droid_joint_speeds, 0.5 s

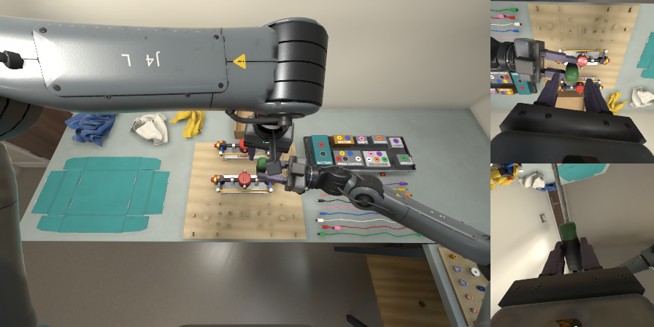R joints 43 63 -73 119 -5 24 56, 423 -52 265, 19 98 -4, -98 19 0, 32. L joints 123 2 -104 94 -74 32 172, 425 -47 351, 0 0 -100, 18 98 0, 48. Torso joints 674. Base. Head 0 66. Camera 219 0 764, 41 0 -91, 0 -100 0

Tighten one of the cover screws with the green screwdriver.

[0.00, 0.00, 0.00, 0.00, 0.00, 0.00, 0.00, 0.76, -0.26, 0.02, 0.07, 0.02, -0.08, -0.26, 0.00, 0.49, 0.000, 0.000, 0.000, 0.000, 0.00, 0.00]
